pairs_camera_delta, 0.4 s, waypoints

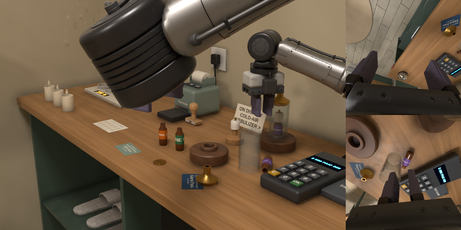R 235 -12 1194, 1 95 31, 97 -8 22, 21. L -27 -33 853, 1 95 31, 55 -27 79, 94. Base. Camera 1420, -1 -95 -31

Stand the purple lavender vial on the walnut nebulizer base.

R: position x=-31 y=+26 z=-25 grip=+49 | L: position x=+0 y=+0 z=-1 | base forward=+0 left=+0 turn_left=+0.0
